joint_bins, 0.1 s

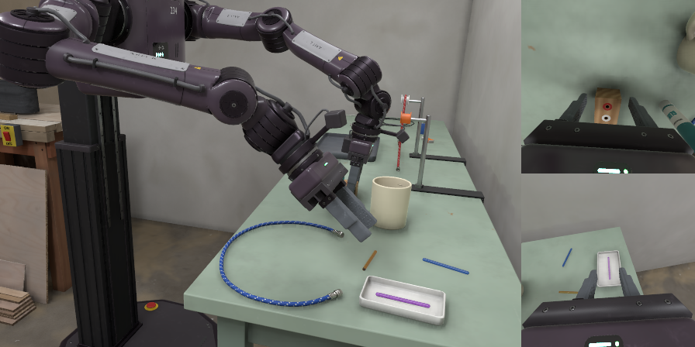R joints 66 66 -80 91 -29 -28 -79, 671 -372 117, 75 -6 -65, -8 -100 0, 40. L joints 89 -9 -136 31 -67 43 -45, 607 71 34, -14 0 -99, -2 -100 0, 77. Torso joints 738. Base. Camera 710 -1004 391, -29 91 -30, 95 31 2

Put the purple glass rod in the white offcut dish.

128 128 128 128 128 128 128 92 133 129 130 132 124 128 127 178 128 128 128 128
